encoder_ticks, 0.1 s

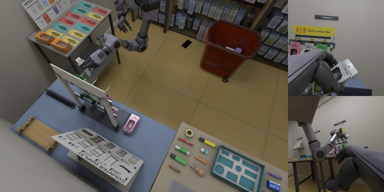R joints -61 14 139 100 -59 -55, 80 -39 55, -15 87 -47, 77 40 50, 64, tips 15 7 124, 24 86 125, 5 86 126, -11 40 66, -27 38 60. L joints 5 -5 129 -19 -54 52, 547 288 243, 80 -22 -56, -53 -70 -48, 50, tips 15 -13 125, 23 -79 125, 5 -78 125, -12 -43 55, -28 -41 51. Torso joints 428. Base. Camera 589 1050 1072, -25 -41 -88, -85 53 -1
1353,2206,3626,3182,1375,1417,64,15,7,124,24,86,125,5,86,126,-11,40,66,-27,38,60,2107,1993,3511,1829,1439,2638,50,15,-13,125,23,-79,125,5,-78,125,-12,-43,55,-28,-41,51,428,0,0,2048

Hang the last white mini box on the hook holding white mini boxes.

1353,2206,3626,3182,1375,1417,64,15,7,124,24,86,125,5,86,126,-11,40,66,-27,38,59,2095,2005,3512,1780,1449,2719,35,15,-28,122,22,-72,124,5,-70,123,-12,-43,56,-28,-41,51,428,0,0,2048
